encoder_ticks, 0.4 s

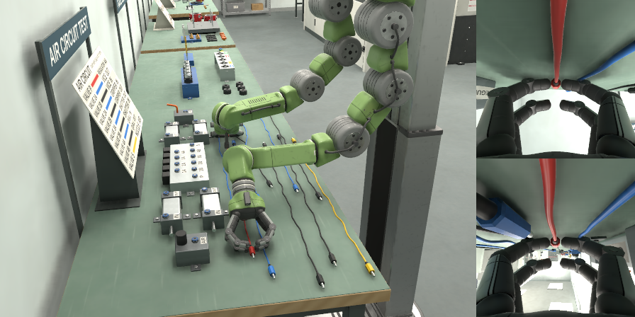R joints -9 -19 57 47 -9 -125 58, 426 -340 17, -10 -81 -57, 99 -13 0, 14, tips 18 -15 131, 18 16 131, -18 14 130, -18 -14 130. L joints 3 -11 36 65 -21 -105 30, 465 420 17, 2 82 -58, -100 3 0, 13, tips 18 15 130, 18 -15 130, -18 -14 130, -18 14 130. Torso joints 760. Base. Camera 613 1318 709, -12 -89 -44, -99 15 -4
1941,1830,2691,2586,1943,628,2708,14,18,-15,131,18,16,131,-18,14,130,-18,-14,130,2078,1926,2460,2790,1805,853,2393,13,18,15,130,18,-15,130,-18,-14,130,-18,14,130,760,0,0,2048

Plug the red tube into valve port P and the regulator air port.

1942,1830,2689,2586,1940,631,2706,7,18,-13,131,18,12,131,-18,6,131,-18,-7,131,2079,1927,2458,2789,1802,855,2394,11,18,15,130,18,-14,130,-18,-7,131,-18,7,131,760,0,0,2048
